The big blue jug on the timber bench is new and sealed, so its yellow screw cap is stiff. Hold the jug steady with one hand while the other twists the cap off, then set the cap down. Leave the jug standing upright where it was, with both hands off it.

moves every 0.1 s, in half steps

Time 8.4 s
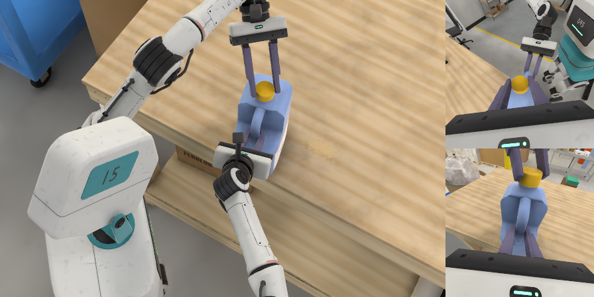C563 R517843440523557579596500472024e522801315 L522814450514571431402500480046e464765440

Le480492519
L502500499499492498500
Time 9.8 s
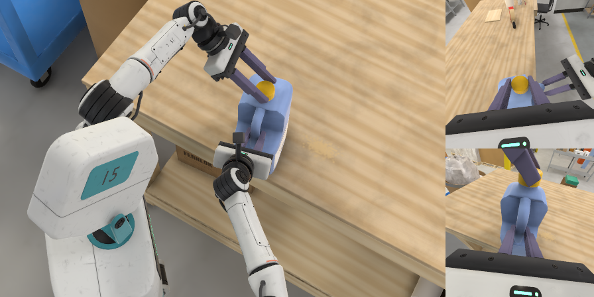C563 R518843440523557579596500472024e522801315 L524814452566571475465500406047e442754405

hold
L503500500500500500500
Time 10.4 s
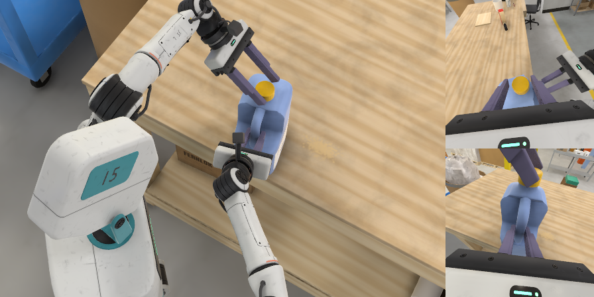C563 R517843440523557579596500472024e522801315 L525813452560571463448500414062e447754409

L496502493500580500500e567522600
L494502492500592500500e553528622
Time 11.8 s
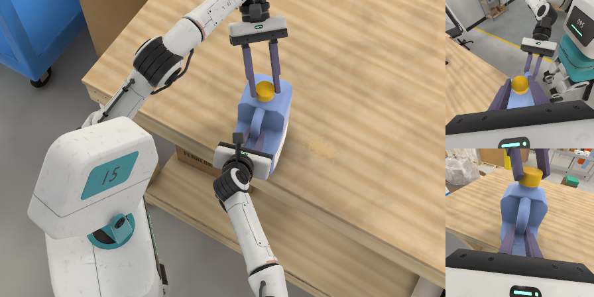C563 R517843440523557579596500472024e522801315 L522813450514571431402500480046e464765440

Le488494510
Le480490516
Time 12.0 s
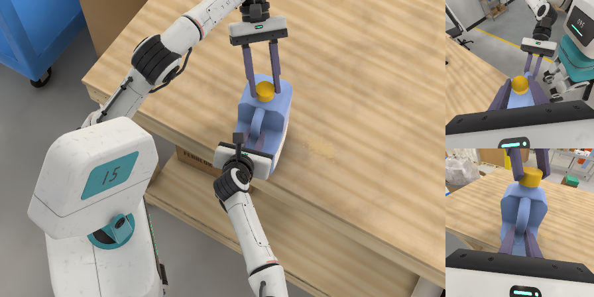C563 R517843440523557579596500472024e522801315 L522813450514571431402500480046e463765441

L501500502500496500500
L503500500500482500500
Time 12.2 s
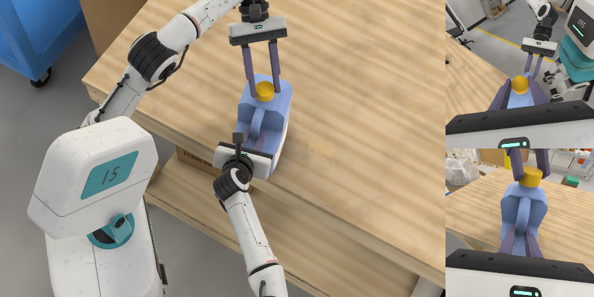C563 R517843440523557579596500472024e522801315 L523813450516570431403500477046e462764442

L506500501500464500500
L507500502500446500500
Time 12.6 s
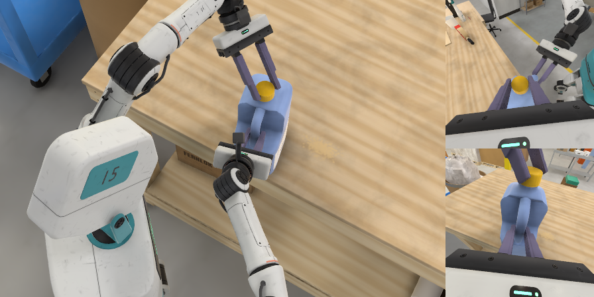C563 R517843440523557579596500472024e522801314 L524813451543571444421500439046e454757430

L509500505500430500500
L508500506500430500500e465490397
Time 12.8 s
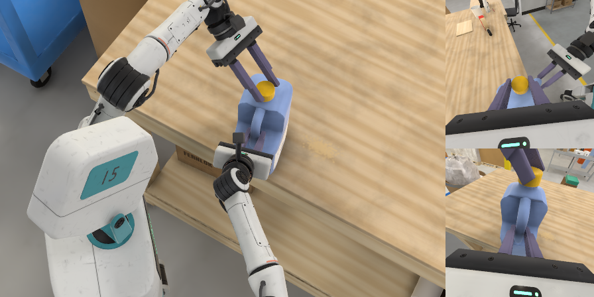C563 R518843440523557579596500472024e522801315 L524813451557571457440500420046e450754419

L506500508500436500500e457494413
L505500506500456500500e466496445
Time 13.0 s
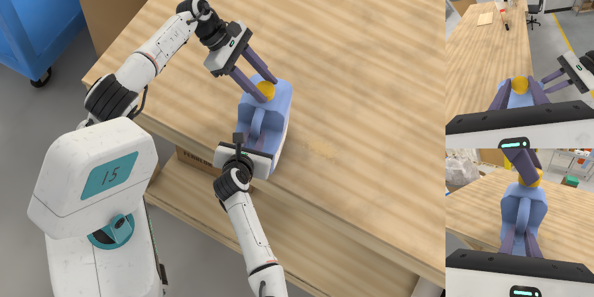C563 R517843440523557579596500472024e522802315 L524813452565571471459500409046e445754409

L504500505500478500500e481498474
L504500505500492500500
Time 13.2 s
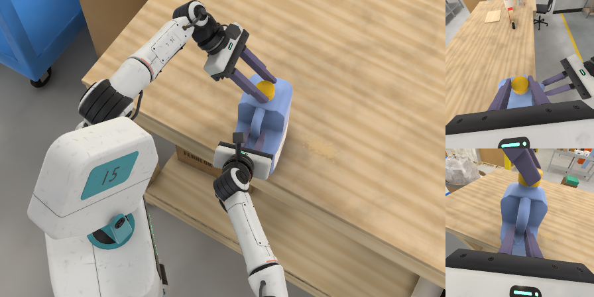C563 R518843440523557579596500472024e522801315 L525813452566571475464500407046e442753406

hold
hold
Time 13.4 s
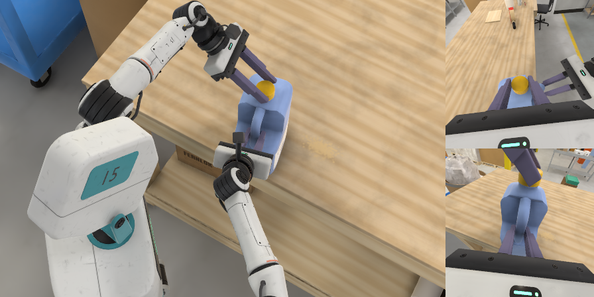C563 R518843440523557579596500472024e522801315 L525813452566571475465500406046e442753405

L501500502
hold
hold
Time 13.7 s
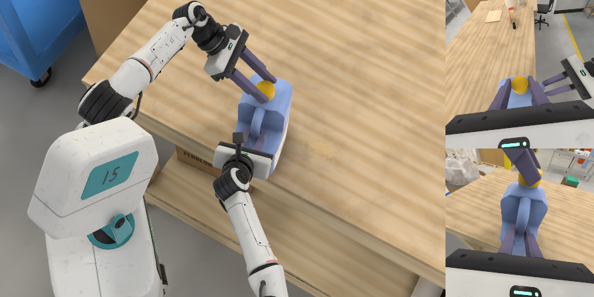C563 R518843440523557579596500472024e522801315 L525813452566571475465500406046e442753405

L501500502
L501500502500500500516
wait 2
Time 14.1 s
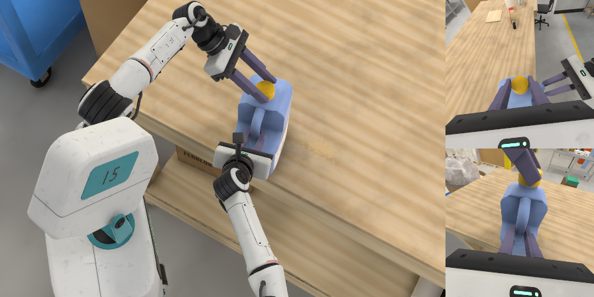C563 R518843440523557579596500472024e522801315 L525813452566571475465500406046e442753405

hold
hold
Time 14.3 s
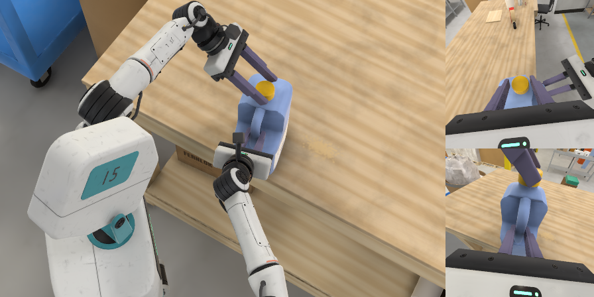C563 R517843440523557579596500472024e522801315 L525813452566571475465500406062e442753405

hold
L500500500500504500500
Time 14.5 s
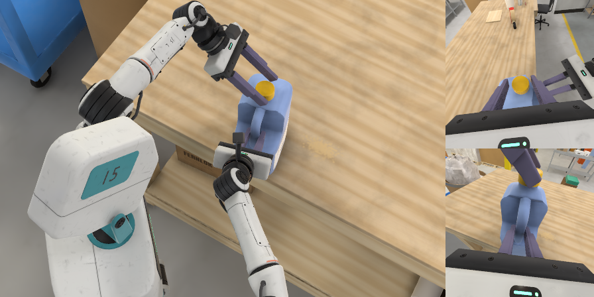C563 R517843440523557579596500472024e522801315 L525813452566571475465500406062e442753405

L500500497500524500500e527504527
L501500494500548500500e560514551
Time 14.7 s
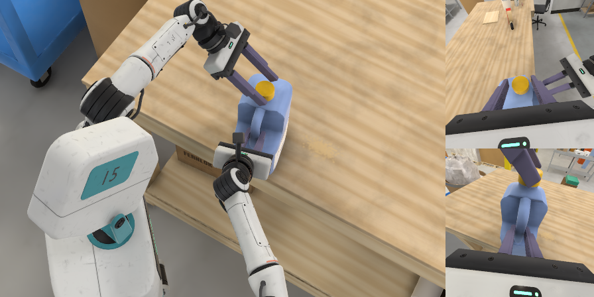C563 R517843440523557579596500472024e522801315 L525813452564571470458500409062e445754408

L501502494500572500500e571522584
L496502493500588500500
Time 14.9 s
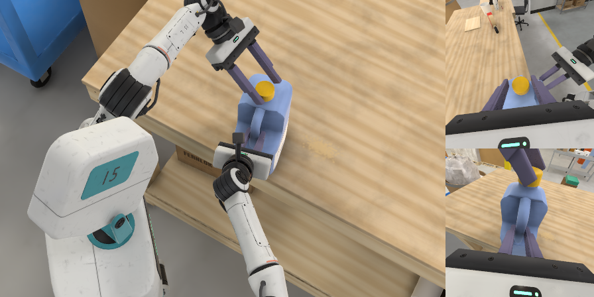C563 R517843440523557579596500472024e522801315 L525813451554571455435500424062e453756416

L491502495498592501500
L489500496500588500500
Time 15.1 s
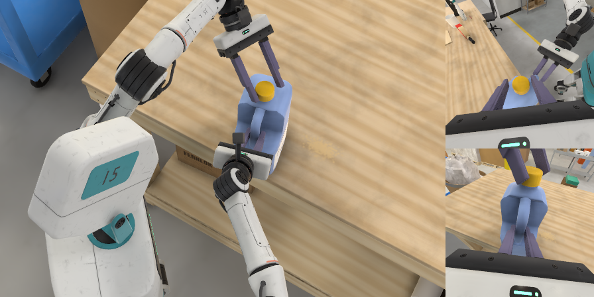C563 R517843440523557579596500472024e522801314 L524813450534571438413500451062e458760430

L493498498499562498500
L496498498499530498473
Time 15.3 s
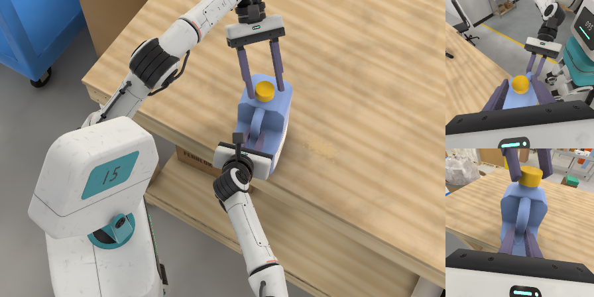C563 R517843440523557579596500472024e522801314 L523813450517571432403500475062e463764439

L499498498500512500500
hold
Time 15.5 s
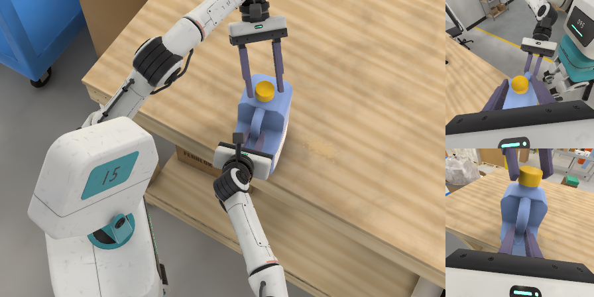C563 R517843440523557579596500472024e522802314 L522813450514571431402500480062e464766440

hold
hold
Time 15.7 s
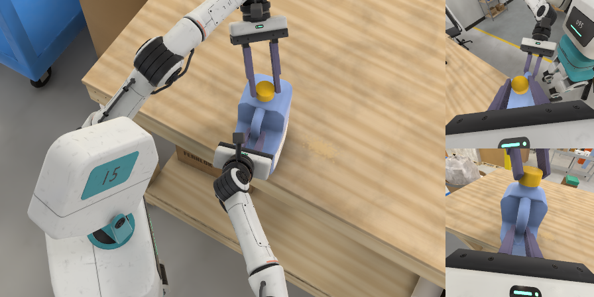C563 R517843440523557579596500472024e522802314 L522813450513571431402499481047e464766440

hold
hold
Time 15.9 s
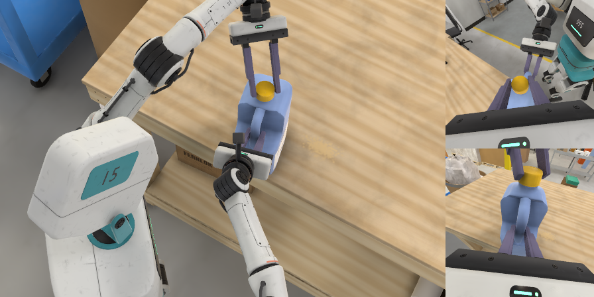C563 R517843440523557579596500472024e522802314 L522813450513571431402499481046e464766440

Le493494504
Le483490511
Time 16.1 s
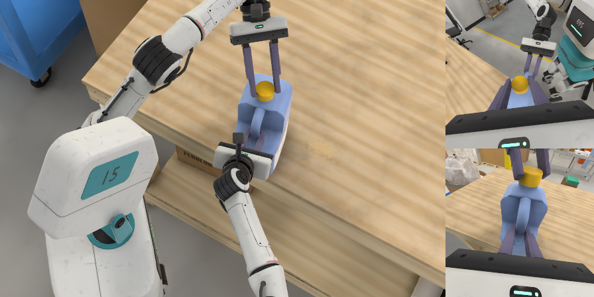C563 R517843440523557579596500472024e522801314 L522813450513571431402499480046e464765441

Le479490515
L503500500499488498500
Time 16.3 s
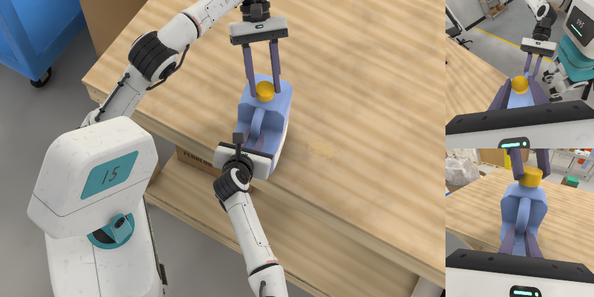C563 R517843440523557579596500472024e522801314 L522813450514571431402499479046e462764443

L504500502499472498500
L507500502502456499500e471470446
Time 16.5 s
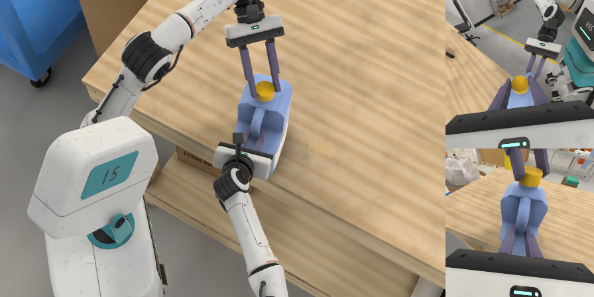C563 R517843440523557579596500472024e522801314 L523813450523571433406500467046e459762440

L508500504502440499500
L510500502500432500500
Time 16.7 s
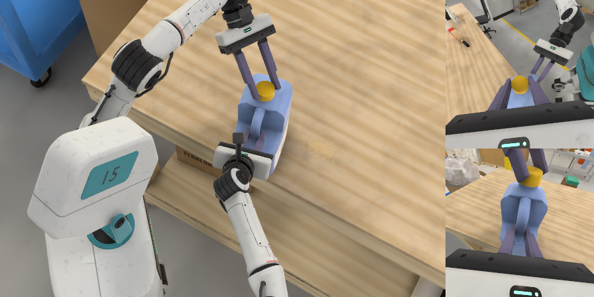C563 R518843440523557579596500472024e522802314 L523813451539571441417500444046e455758432

L509500505500430500500
L508500506500430500500
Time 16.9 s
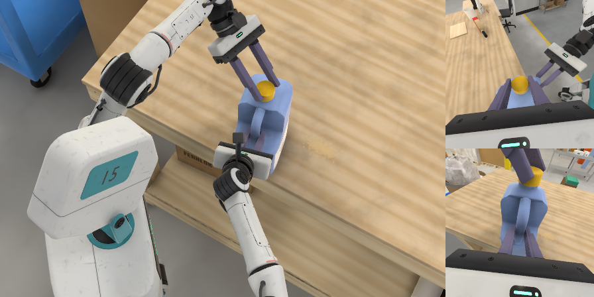C563 R518843440523557579596500472024e522802315 L524813451553571453435499424046e451755422

L508500506502430499500e460490401
L505500506502446499500e457492429
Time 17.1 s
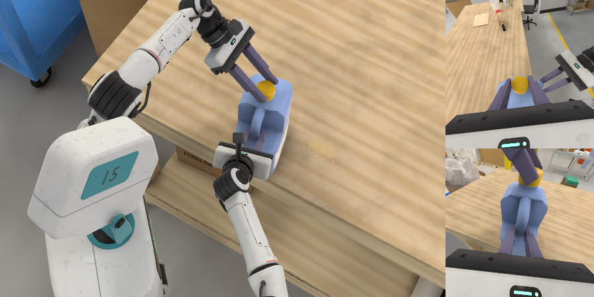C563 R518843440523557579596500472024e522801315 L525813452563571469456500410046e446754411

L504500505500468500516e471498462
L504500505500486500500
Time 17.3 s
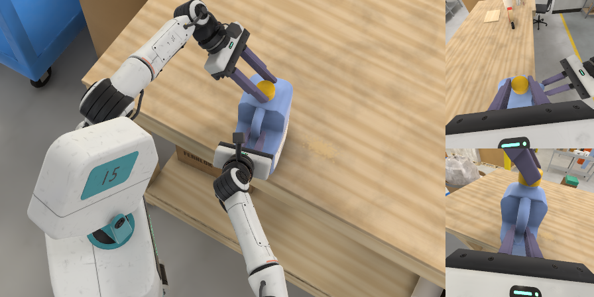C563 R518843440523557579596500472024e522802315 L525813452566571474464499407046e443753406

L503500503502496499500
hold
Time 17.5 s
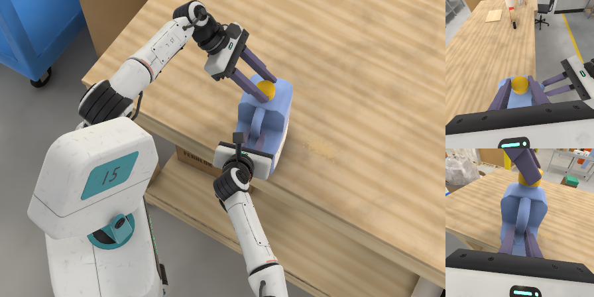C563 R518843440523557579596500472024e522802315 L525813452566571475465500406055e442754405

hold
hold
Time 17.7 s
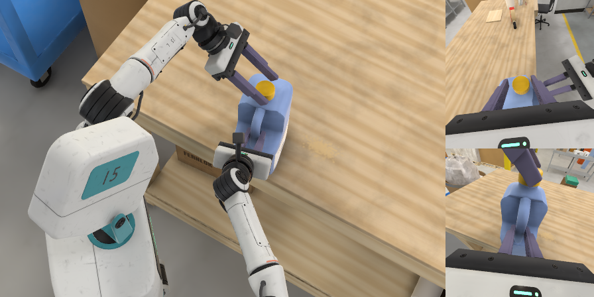C563 R518843440523557579596500472024e522801315 L525813452566571475465500406062e442754405

hold
L500500497500518500500e518502519
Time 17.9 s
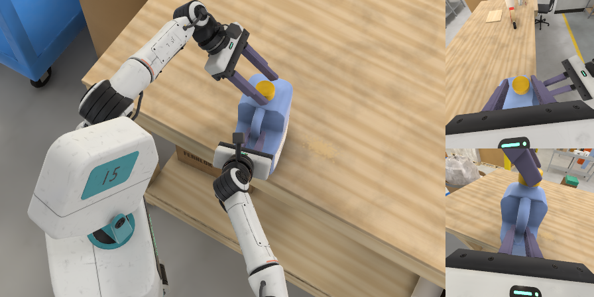C563 R518843440523557579596500472024e522802315 L525813452566571474463500407062e442754405

L498500494500542500500e545508546
L498502494500566500500e569518575
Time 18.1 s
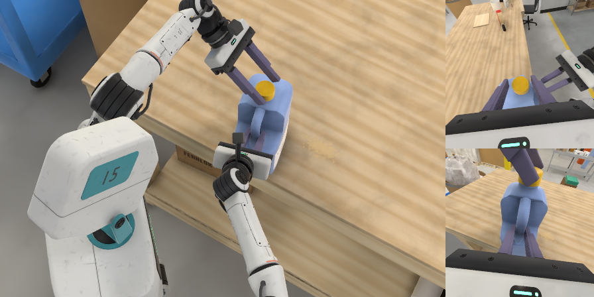C563 R517843440523557579596500472024e522802315 L525813451559571462446500416062e447754410

L495502494500584500500
L492502494500592500500
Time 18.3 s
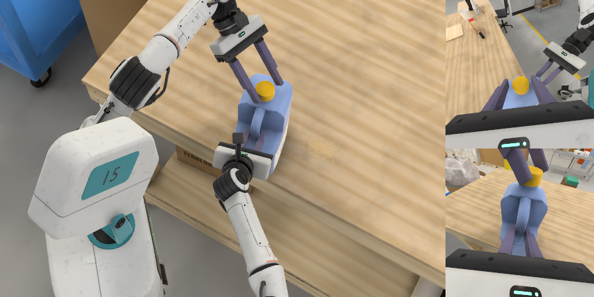C563 R517843440523557579596500472024e522801315 L524813451543571444421500439062e455757421

L489500496500592500500
L492500496500570500500
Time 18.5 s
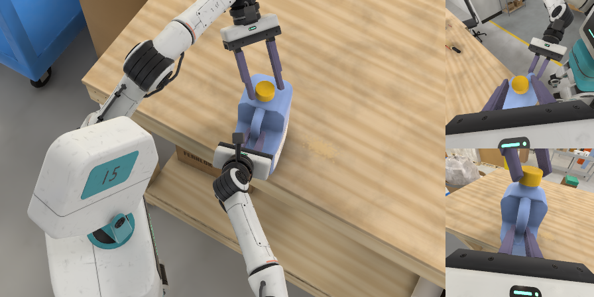C563 R517843440523557579596500472024e522801314 L523813450522571433405500469062e460761434

L496500498499538498473
L499498498499516498500
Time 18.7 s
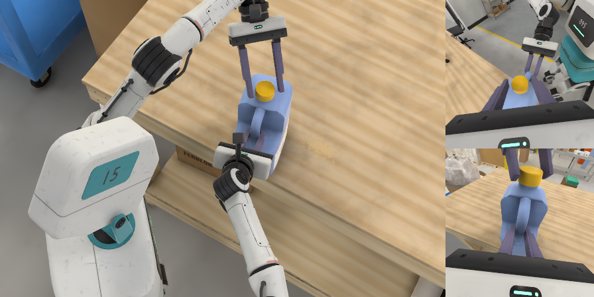C563 R517843440523557579596500472024e522801314 L522813450515571431402500479062e463765439

L500498500
hold
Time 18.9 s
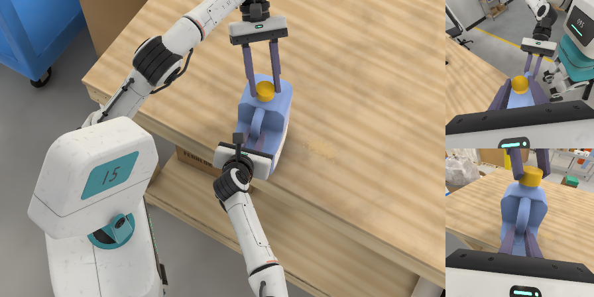C563 R517843440523557579596500472024e522801314 L522813450514571431402500480046e464765440

hold
hold
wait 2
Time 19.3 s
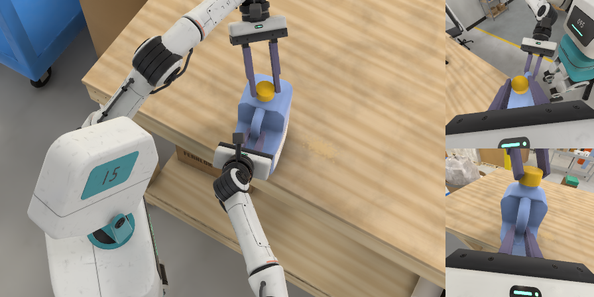C563 R517843440523557579596500472024e522802314 L523813450514571431402500480046e464765440

Le490496510
Le481492518
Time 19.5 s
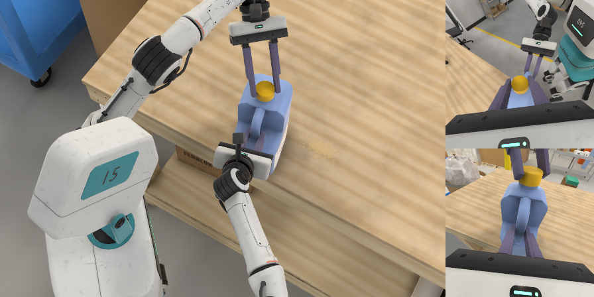C563 R517843440523557579596500472024e522802314 L523813450514571431402500480046e463765441

L501500502500494500500
L503500500500480500500
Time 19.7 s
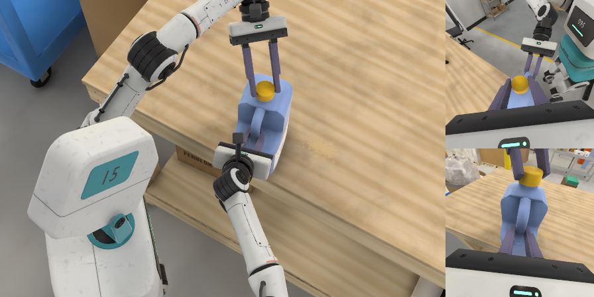C563 R517843440523557579596500472024e522802314 L523813450515571431402500478046e461764442

L506500501500460500500
L507500502500444500500
